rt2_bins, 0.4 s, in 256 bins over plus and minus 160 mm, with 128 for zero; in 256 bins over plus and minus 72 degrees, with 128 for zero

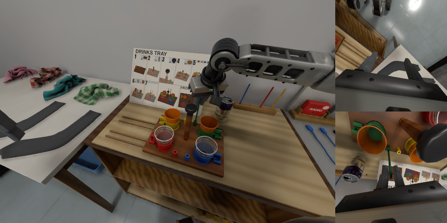R 469 -224 156, 34 0 -94, 3 100 1, 16. L 345 300 243, 0 0 -100, 0 100 0, 75. Base. Head -13 41. Camera 122 -18 444, 73 -16 -66, -22 -98 0

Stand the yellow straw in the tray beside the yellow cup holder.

0 128 128 141 128 128 128 190 128 128 128 128 128 128 82 128 128 128 128 128
